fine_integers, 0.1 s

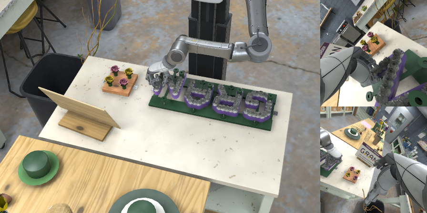R 384 -303 468, 0 0 -100, 100 0 0, 104, tips 9 -10 133, 25 112 135, 7 113 135, -11 113 131. L 561 -36 84, 13 6 -99, -9 99 5, 26, tips 15 -29 134, 26 -70 136, 7 -71 135, -11 -46 60. Base. Camera 1745 552 1460, -58 -29 -76, -39 92 -5
38391,-30260,46753,-22192,-22198,2,10370,876,-997,13307,2490,11224,13492,654,11267,13535,-1139,11307,13135,56064,-3608,8443,-1372,30079,795,2592,1493,-2852,13421,2621,-7040,13553,681,-7088,13508,-1092,-4625,6017,0,0,0

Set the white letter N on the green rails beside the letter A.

38395,-30174,46761,-22203,-22210,-5,10370,877,-993,13309,2491,11221,13493,655,11266,13535,-1140,11305,13136,55861,-3818,7283,-1465,30068,833,1067,1596,-5466,12610,2423,-5703,13148,623,-5985,13108,-1089,-4570,6041,14,-8,-2
